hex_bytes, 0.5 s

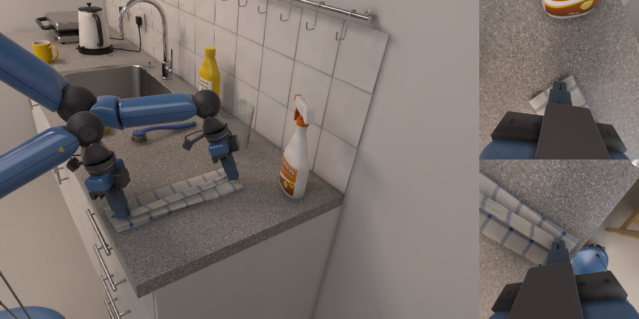R -240 599 681, 26 96 -4, -19 1 -98, 2. L 21 600 867, 36 93 -4, -11 0 -99, 2. Camera 631, 4 53 84, 100 -7 0

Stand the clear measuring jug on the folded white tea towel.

7357387D880F80A7EBD7175971C7D27FF769801D21
